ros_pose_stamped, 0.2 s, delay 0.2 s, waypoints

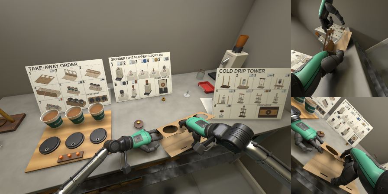R 396 -175 97, 11 5 -99, 90 42 12, 53, tips 15 1 125, 14 93 125, 6 44 74, -10 40 66, -22 39 59. L 405 -14 -24, 24 -36 -90, -39 81 -43, 0, tips 50 -86 78, 18 -117 119, 5 -41 64, -16 -112 119, -18 -39 54. Base. Head 2 37. Camera 118 3 571, 74 2 -67, 3 -100 0
right_pose: {position: {x: 0.3963, y: -0.1747, z: 0.0973}, orientation: {x: 0.538, y: 0.840, z: 0.050, w: 0.036}}
right_gripper: {position: 0.0525}
right_thumb: {thumb_x: 0.0149, thumb_y: 0.0010, thumb_z: 0.1245}
right_index: {index_x: 0.0144, index_y: 0.0935, index_z: 0.1247}
right_middle: {middle_x: 0.0060, middle_y: 0.0437, middle_z: 0.0744}
right_ring: {ring_x: -0.0100, ring_y: 0.0399, ring_z: 0.0660}
right_little: {little_x: -0.0215, little_y: 0.0392, little_z: 0.0593}
left_pose: {position: {x: 0.4046, y: -0.0141, z: -0.0235}, orientation: {x: -0.222, y: 0.949, z: -0.210, w: 0.076}}
left_gripper: {position: 0.0000}
left_thumb: {thumb_x: 0.0502, thumb_y: -0.0862, thumb_z: 0.0781}
left_index: {index_x: 0.0179, index_y: -0.1170, index_z: 0.1187}
left_middle: {middle_x: 0.0053, middle_y: -0.0405, middle_z: 0.0640}
left_ring: {ring_x: -0.0158, ring_y: -0.1122, ring_z: 0.1192}
left_little: {little_x: -0.0176, little_y: -0.0392, little_z: 0.0543}
base: {forward: 0.0000, left: 0.0000, turn_left: 0.000}
head: {pan: 0.031, tilt: 0.653}

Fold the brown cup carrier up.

right_pose: {position: {x: 0.3930, y: -0.1782, z: 0.0758}, orientation: {x: 0.539, y: 0.840, z: 0.052, w: 0.036}}
right_gripper: {position: 0.0513}
right_thumb: {thumb_x: 0.0155, thumb_y: 0.0016, thumb_z: 0.1249}
right_index: {index_x: 0.0144, index_y: 0.0895, index_z: 0.1257}
right_middle: {middle_x: 0.0059, middle_y: 0.0437, middle_z: 0.0748}
right_ring: {ring_x: -0.0101, ring_y: 0.0397, ring_z: 0.0655}
right_little: {little_x: -0.0213, little_y: 0.0392, little_z: 0.0586}
left_pose: {position: {x: 0.4041, y: -0.0116, z: -0.0356}, orientation: {x: -0.227, y: 0.954, z: -0.189, w: 0.059}}
left_thumb: {thumb_x: 0.0500, thumb_y: -0.0858, thumb_z: 0.0783}
left_index: {index_x: 0.0178, index_y: -0.1099, index_z: 0.1219}
left_middle: {middle_x: 0.0054, middle_y: -0.0406, middle_z: 0.0640}
left_ring: {ring_x: -0.0163, ring_y: -0.0971, ring_z: 0.1236}
left_little: {little_x: -0.0175, little_y: -0.0392, little_z: 0.0547}
base: {forward: -0.0001, left: 0.0002, turn_left: 0.000}
